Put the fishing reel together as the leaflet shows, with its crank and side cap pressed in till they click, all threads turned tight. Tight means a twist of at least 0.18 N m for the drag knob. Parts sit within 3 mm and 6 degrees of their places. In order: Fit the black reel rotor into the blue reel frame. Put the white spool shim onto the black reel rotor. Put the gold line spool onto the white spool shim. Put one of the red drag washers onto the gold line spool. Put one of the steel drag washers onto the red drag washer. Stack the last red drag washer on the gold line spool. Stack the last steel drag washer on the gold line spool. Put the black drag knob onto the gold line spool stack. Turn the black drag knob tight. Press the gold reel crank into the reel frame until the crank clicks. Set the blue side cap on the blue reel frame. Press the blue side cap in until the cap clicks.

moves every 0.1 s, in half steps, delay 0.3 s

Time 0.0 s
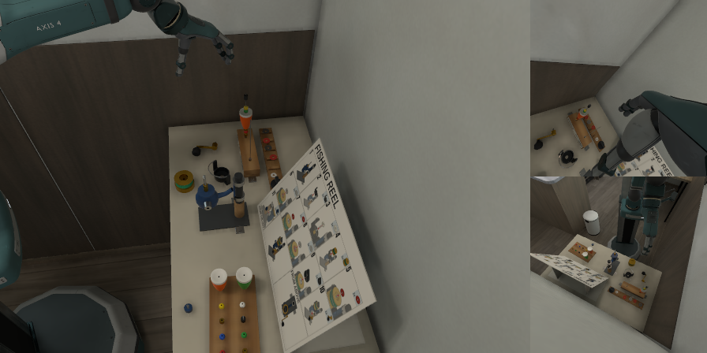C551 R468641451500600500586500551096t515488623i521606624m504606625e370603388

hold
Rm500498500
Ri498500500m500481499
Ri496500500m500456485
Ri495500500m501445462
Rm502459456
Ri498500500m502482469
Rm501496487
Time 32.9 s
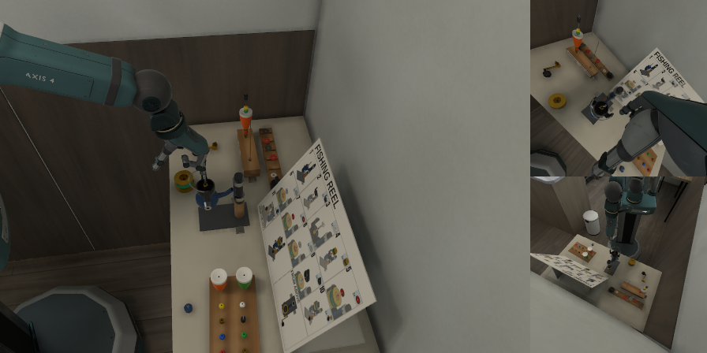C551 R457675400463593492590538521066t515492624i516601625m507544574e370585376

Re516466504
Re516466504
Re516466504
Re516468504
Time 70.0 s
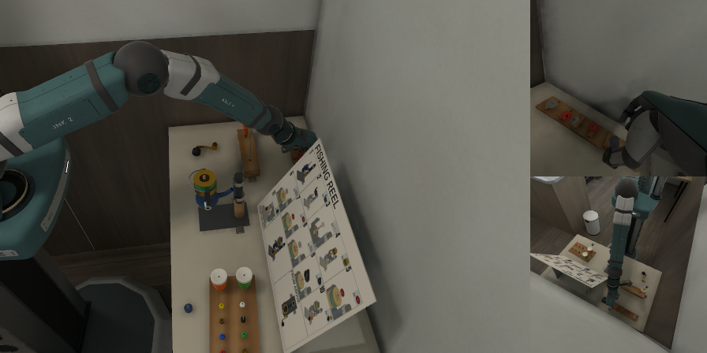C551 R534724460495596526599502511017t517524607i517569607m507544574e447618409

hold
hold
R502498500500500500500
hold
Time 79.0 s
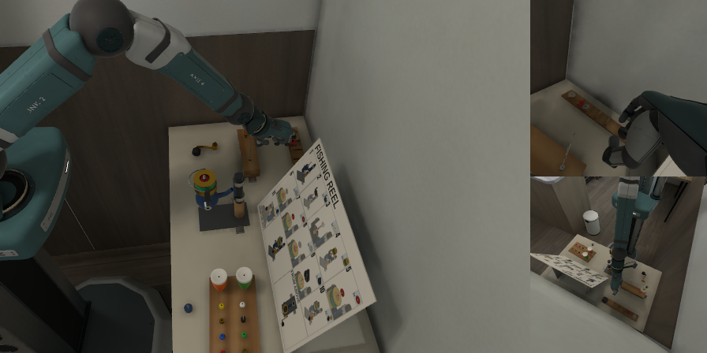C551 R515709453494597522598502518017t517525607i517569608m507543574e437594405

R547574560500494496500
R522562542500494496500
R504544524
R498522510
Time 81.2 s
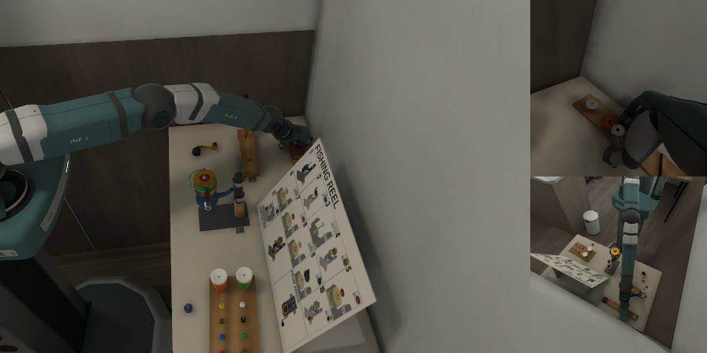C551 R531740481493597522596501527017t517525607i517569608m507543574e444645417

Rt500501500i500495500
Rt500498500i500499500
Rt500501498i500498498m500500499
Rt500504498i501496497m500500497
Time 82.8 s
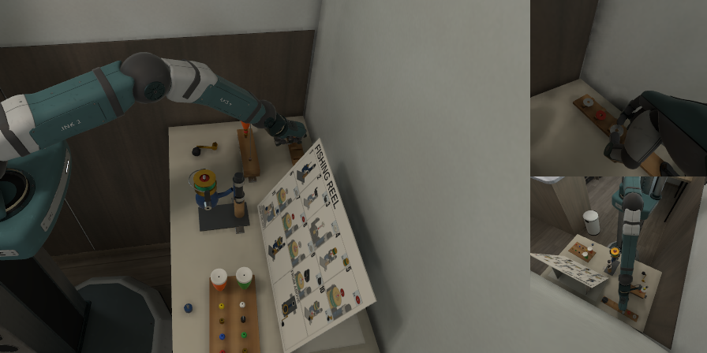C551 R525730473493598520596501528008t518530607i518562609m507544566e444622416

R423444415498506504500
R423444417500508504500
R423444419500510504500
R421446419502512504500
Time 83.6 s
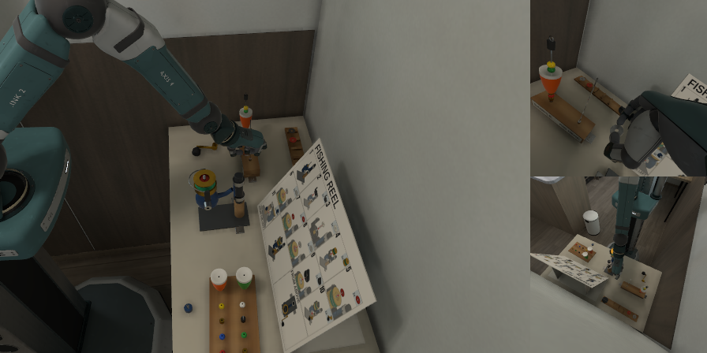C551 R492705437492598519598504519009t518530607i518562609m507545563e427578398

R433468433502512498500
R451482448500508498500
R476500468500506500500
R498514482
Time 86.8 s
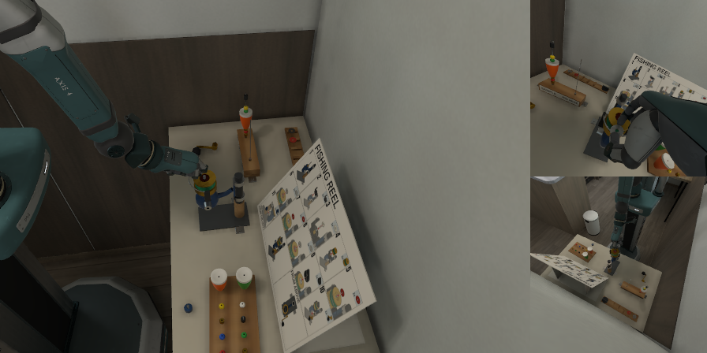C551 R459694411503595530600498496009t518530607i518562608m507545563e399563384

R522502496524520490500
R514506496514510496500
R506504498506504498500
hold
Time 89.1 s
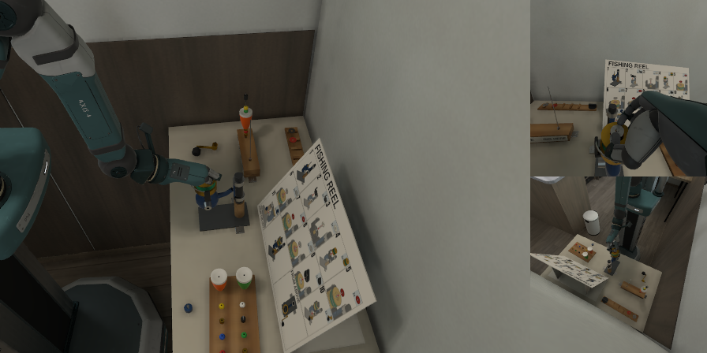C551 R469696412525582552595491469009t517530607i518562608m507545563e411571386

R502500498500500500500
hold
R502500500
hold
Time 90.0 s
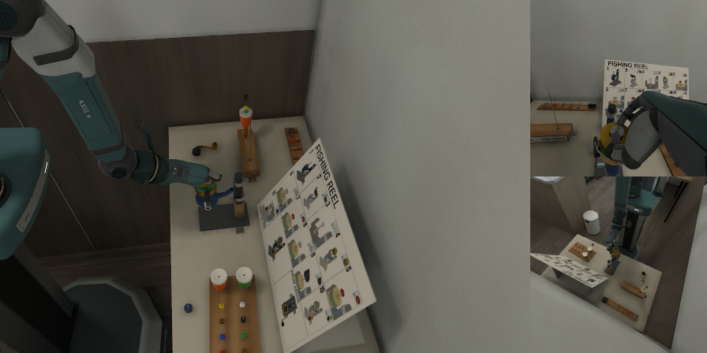C551 R469696412525582552595491469009t517530607i518562608m507545563e412571386

hold
R500502500t499505497i501493497
Rt500502499i501498499
R500502500t500499500i500501500
R500498500t500496500i500503500
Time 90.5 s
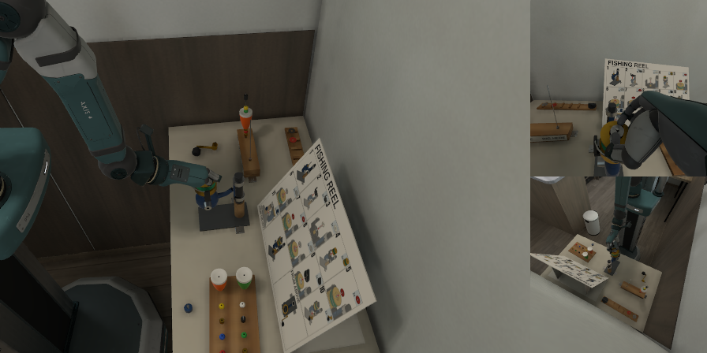C551 R469697412525582552595491469009t517530607i518562608m507545563e412571386

R500482500t500494501i499506500
R500466500498498502500t500495500i499507500m500499505
R500460500492494504500i499504499m500498507
R502464502484490508500t500500499m500498507
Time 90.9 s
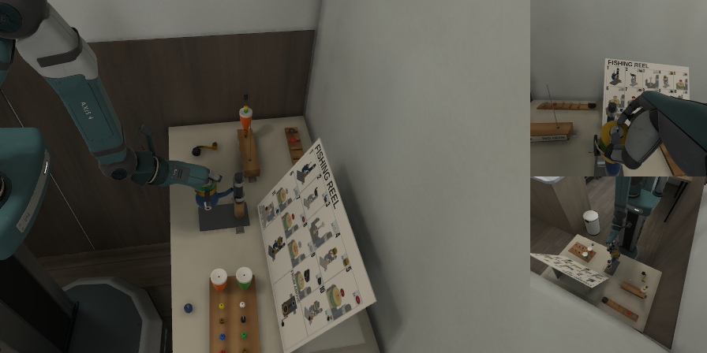C551 R469697412525582552595491469011t517529607i518564608m507545563e413572386

R504472502478484514500m499500506
R504478504474480516500m499500505
R502484504478482514500
R502490502484488510500
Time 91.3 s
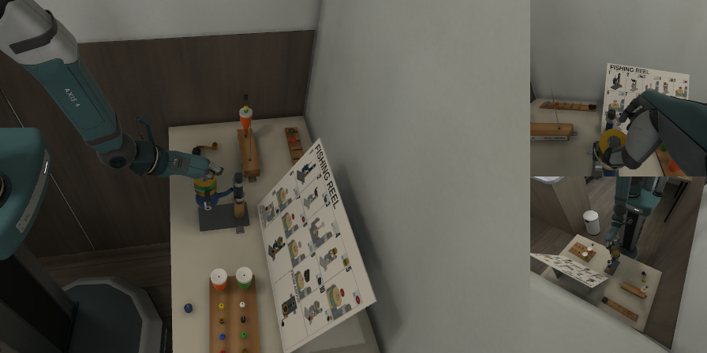C551 R469689412520586548596492473018t517524607i517570608m507543569e403565383

R502494500492494506500
hold
hold
hold
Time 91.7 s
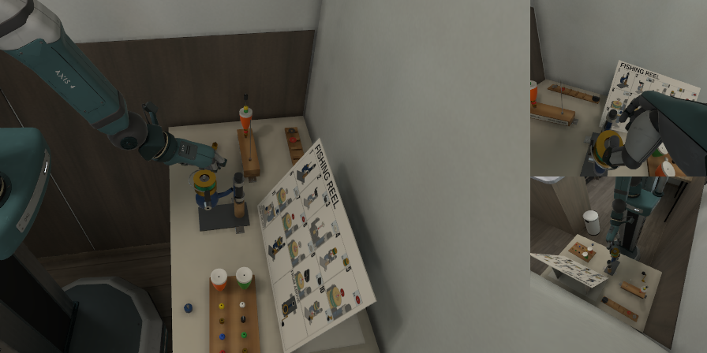C551 R469686412506594535599499486017t517524607i517570607m506543574e397561382

B504500500
B516500500
R502502500 B528500499
B532500499
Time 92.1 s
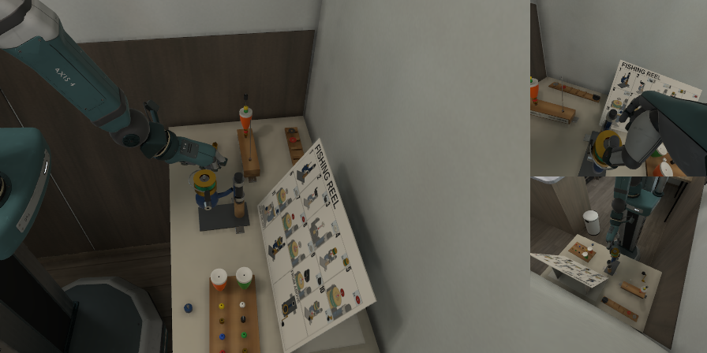C551 R469686412504594534599500487017t517524607i517570607m506543574e396561382

B522500500
hold
hold
hold
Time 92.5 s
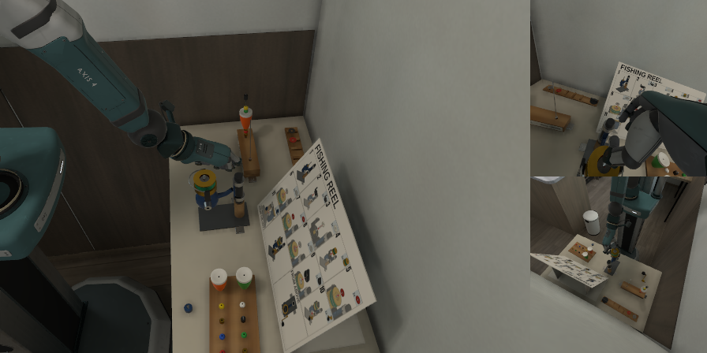C551 R479686412504594534599500487017t517524607i517570607m506543574e406561382

hold
hold
hold
hold
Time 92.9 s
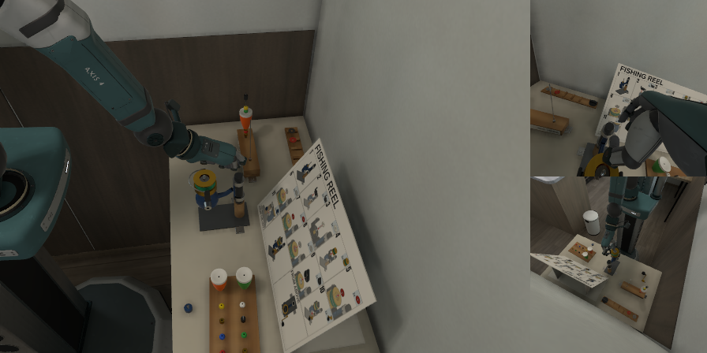C551 R480686412505594534599500487017t517524607i517570607m506543574e408561382

hold
R510508512500498500500
R520514526498494500500
R536526546496488500500
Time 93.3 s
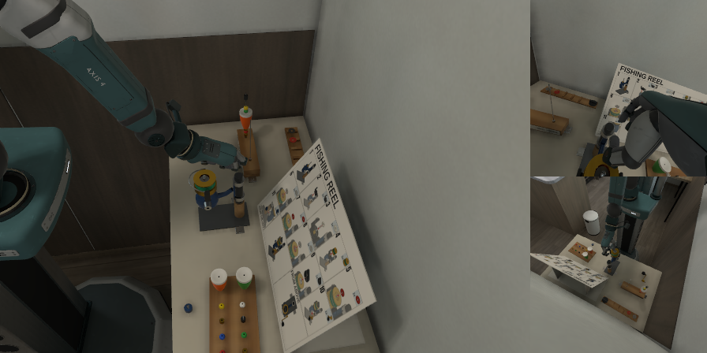C551 R480686412505594534599500487017t517524607i517570607m506543574e408561382

R551536561496484500500
R561542575496484500500
R565546581494484500500
R567548583494482500500
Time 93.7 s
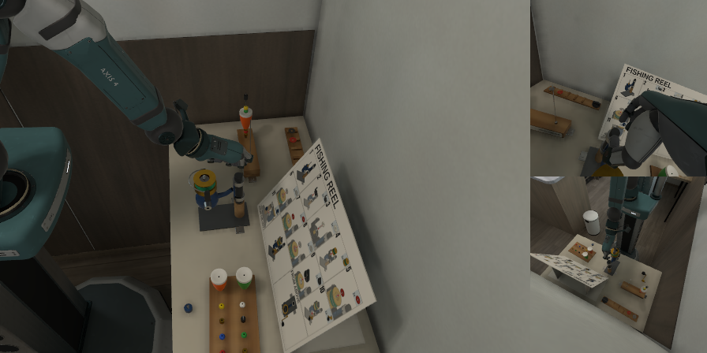C551 R485689418503594533600500492017t517524607i517570607m506543574e414564385

R567548583494484498500
R567550583496484498500
R567552583496486498500
R567552583496486498500
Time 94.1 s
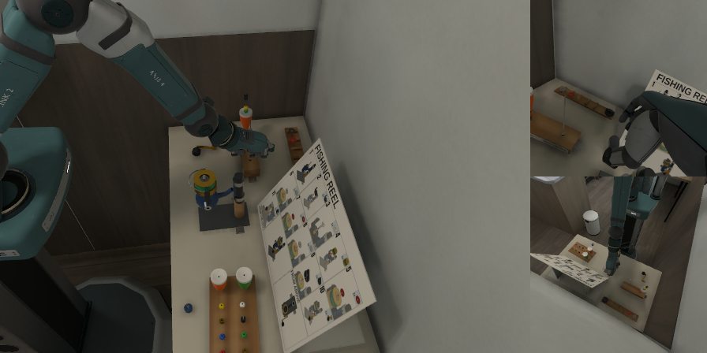C551 R499699434498596529600501504017t517524607i517570607m506543574e427576395

R565554581496486498500
R563560577496488498500
R559564573496488498500
R549568559496490498500
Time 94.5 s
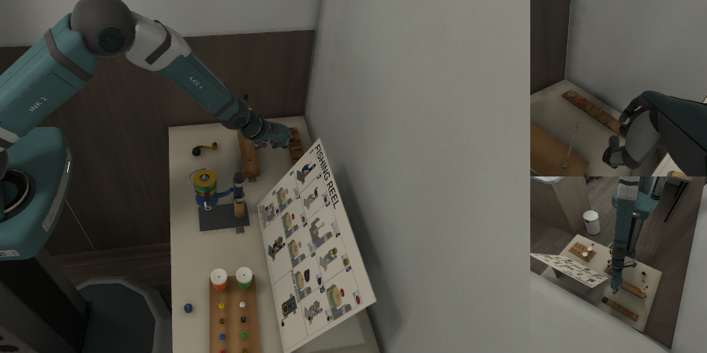C551 R512709450495597525599501514017t517524607i517570607m506543574e437593405

R536566544498494498500
R520556524
R508540508
R502520500
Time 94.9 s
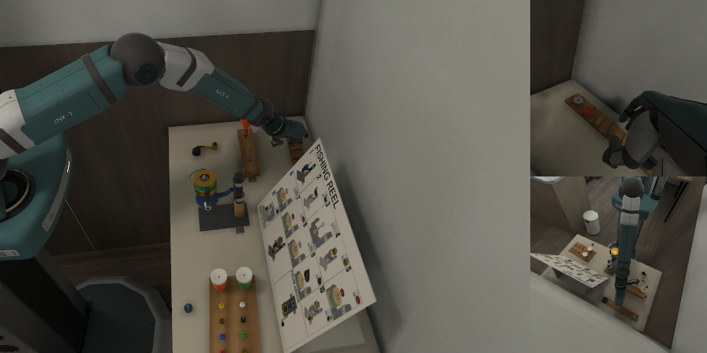C551 R526725468493598520597502525017t517524607i517570607m506543574e444616413

hold
hold
R500500500500500500500
hold
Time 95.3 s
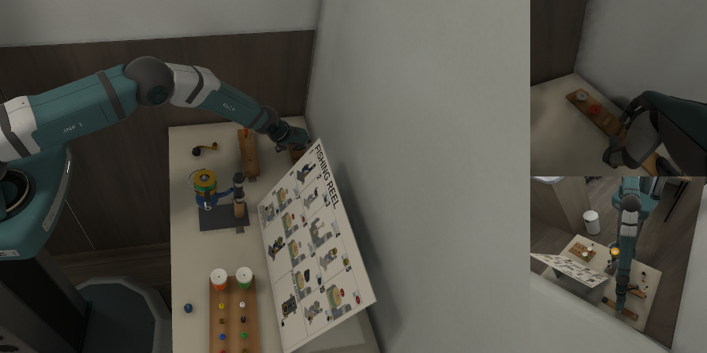C551 R528734471493598520597501526017t517524607i517570607m506543574e446627415

R500502500
R500516498
R500528498
R500532498
R500528496
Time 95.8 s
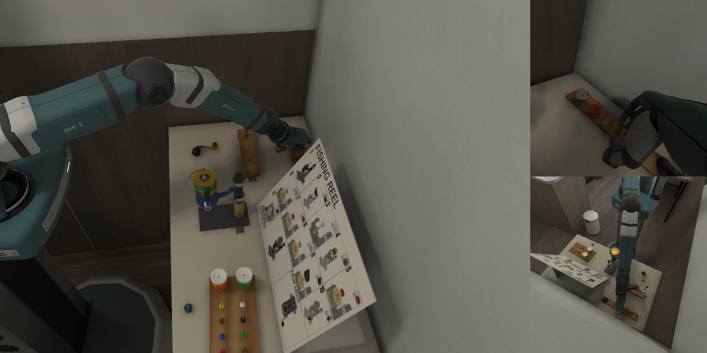C551 R528734471494598520597501526017t517524607i517570607m506543574e446627415

R502514490
R504504484500502500500
R506500482500504500500
R506500482
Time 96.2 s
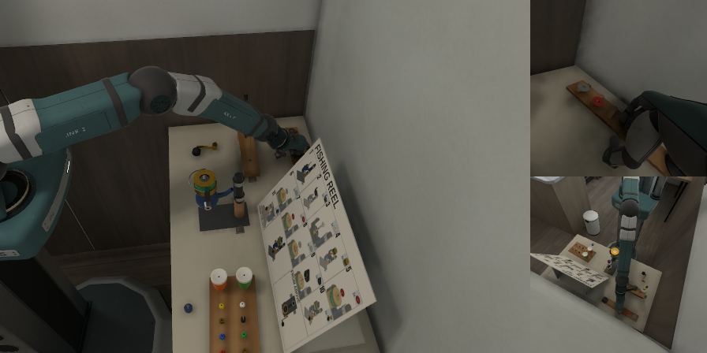C551 R528741470493598520597501526017t517524607i517570607m506543574e446633415

R506500482500504500500
R506500480
R506500480500502500500
R506500482500502500500
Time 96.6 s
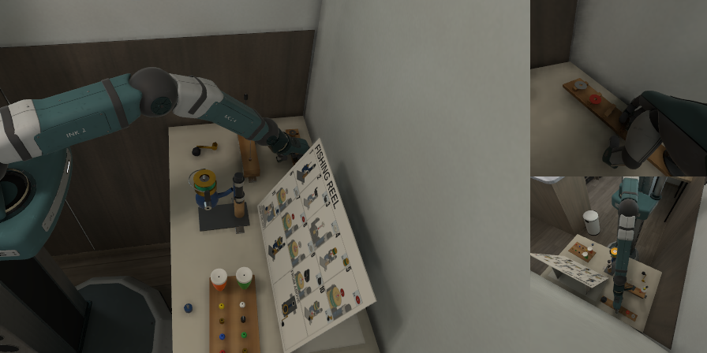C551 R529741467494598520597501524017t517524607i517570607m506543574e447632413

hold
hold
R500498500
hold
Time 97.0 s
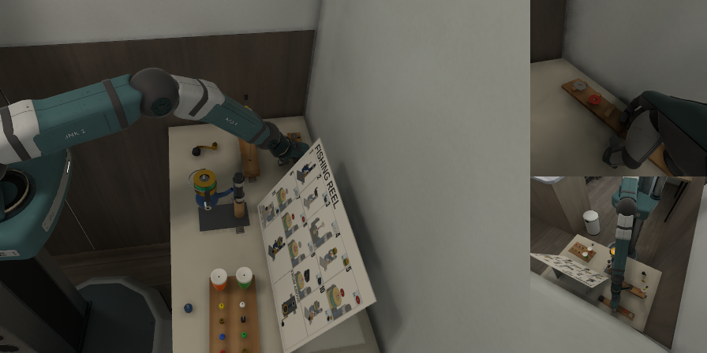C551 R531741463494598520598501522017t517524607i517570607m506543574e448631412

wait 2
R500484504
R502468514502500500500
R508456532506504500500
R514452548508506502500
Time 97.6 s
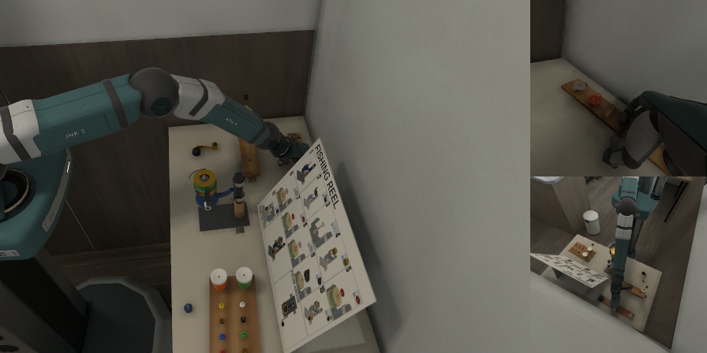C551 R531741463494598520598501522017t517524607i517570607m506543574e448631412

R514464548508506502500
R510484540506504502500
R504506530
R500522518502500500500
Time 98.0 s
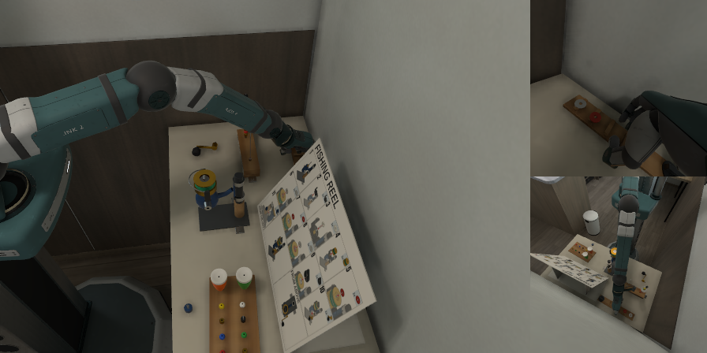C551 R532733468495597523598501520017t517524607i517570607m506543574e447628413

R498518508
R498506502
hold
hold
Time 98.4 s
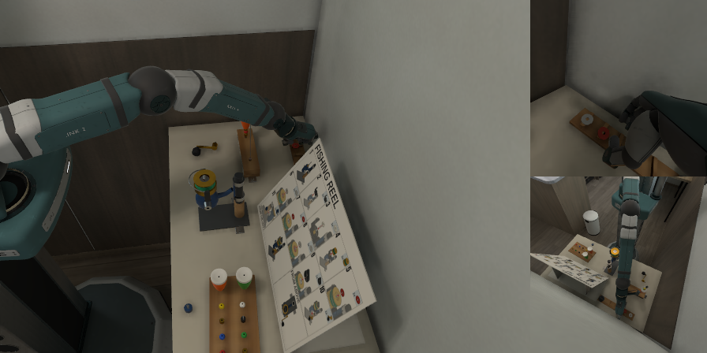C551 R534731476493596527598502518017t517524607i517570607m506543574e446634415

R500512512500498500500
R498524522500496500500
R498532518
R498530510
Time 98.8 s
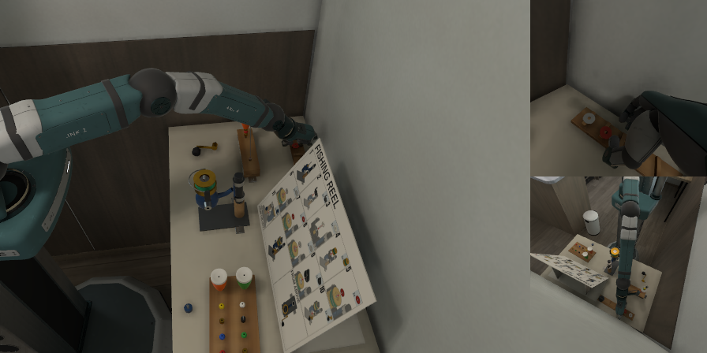C551 R534733477494596527598501518017t517524607i517570607m506543574e446635416

R500518504
hold
hold
Rt501505500i501496501
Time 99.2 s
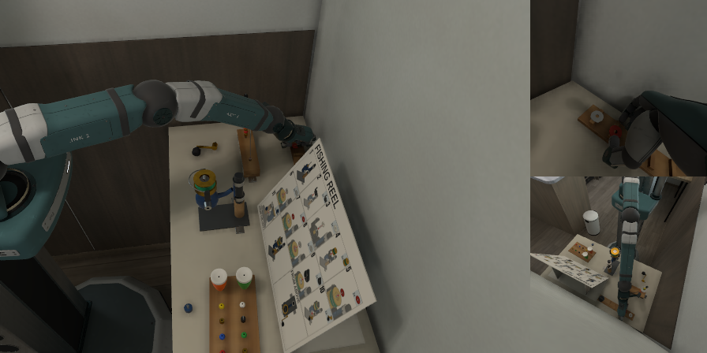C551 R533738480493596527598501520017t517524607i517570607m506543574e445643417

hold
Ri500495501
Rt500502500i500495500
R498502500i500495500
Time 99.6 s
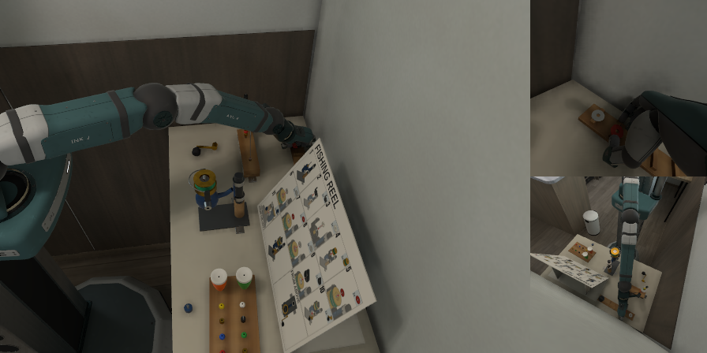C551 R534740480493596527598501520014t517527607i517568608m506543574e445644417

Rt500502500i501495500
Rt499499499i500499499
Rt500502498i501497498m500500499
Rt500505497i501495497m501500497
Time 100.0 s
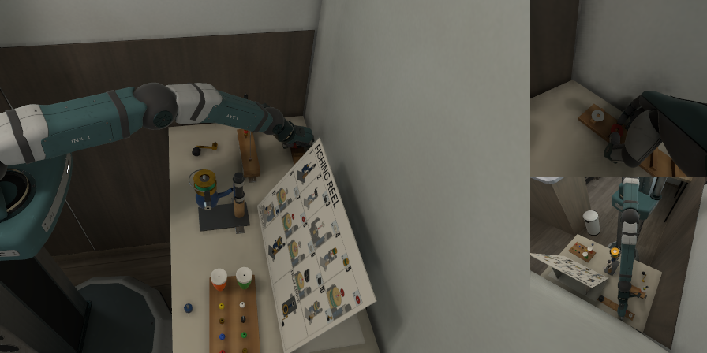C551 R533739480493596527598501520009t518529607i518563608m506543574e445644417

Rt501506497i501494497
R500498500t501507497i501492497m500500497
R500486500t500506498i501493498m500500497
R498472498t499503498i500495498m500500497
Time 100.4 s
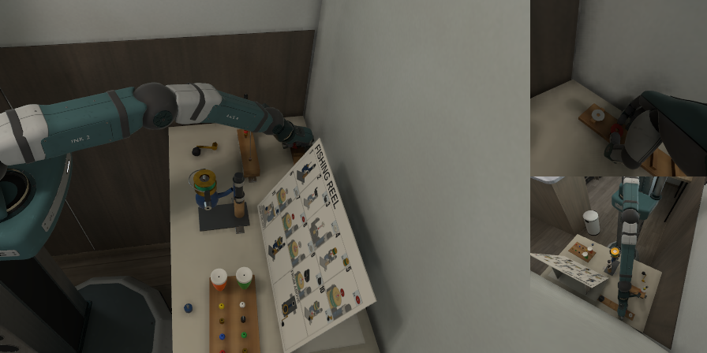C551 R533740480493596527598501520009t518529606i518563608m506543572e445644417

R490464486498498500500t499502498i500496498m500500497
R478460472m500500497
R457452450496500500500i501496498
R441446431496500500500m500501498
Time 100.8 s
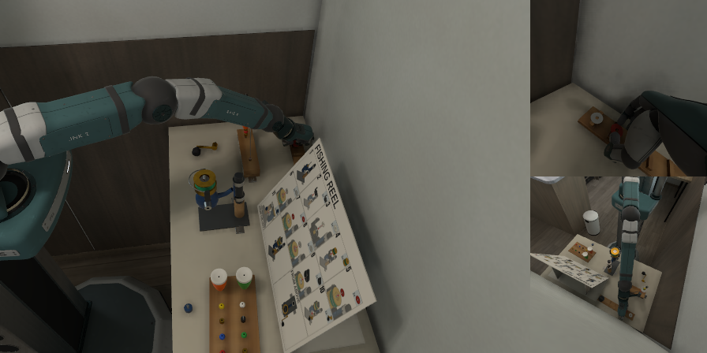C551 R533736480493596527598501520008t518530607i518563608m507543568e445640417

R429444419496500500500t500503499i501495498
R425446415494500500500t500504498i501494497m500501498
R421448417
R419450419496502500500t500505497i501493497
